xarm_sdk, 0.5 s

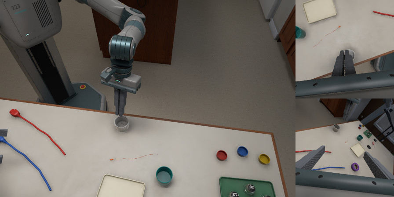R 591 -410 212, 49 73 -48, 86 -33 38, 128. L 731 -53 142, 9 -26 -96, -94 -35 0, 4. Camera 1122 -336 812, -42 47 -78, 75 67 0
right.set_servo_cartesian([590.8, -410.3, 212.0, 141.5, -52.1, 101.5])
right.set_gripper_position(850)
left.set_servo_cartesian([730.7, -53.4, 142.4, 179.8, -16.0, -69.3])
left.set_gripper_position(25)

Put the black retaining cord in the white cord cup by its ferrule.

right.set_servo_cartesian([590.3, -409.4, 212.6, 141.4, -52.0, 101.6])
left.set_servo_cartesian([710.1, -43.2, 63.3, 179.8, -10.0, -69.3])
left.set_gripper_position(0)
